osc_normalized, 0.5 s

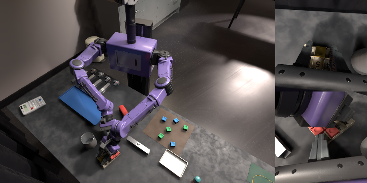R 675 108 31, 70 44 -57, 53 -85 0, 0. L 777 98 34, 63 -33 -71, -46 -89 0, 42. Base. Camera 946 368 889, -61 -22 -77, -34 94 0

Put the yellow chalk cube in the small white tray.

[0.000, 0.000, 0.000, 0.000, 0.000, 0.000, 1.00, 0.003, -0.004, 0.001, 0.000, -0.001, 0.014, 0.59, 0.000, 0.000, 0.000]
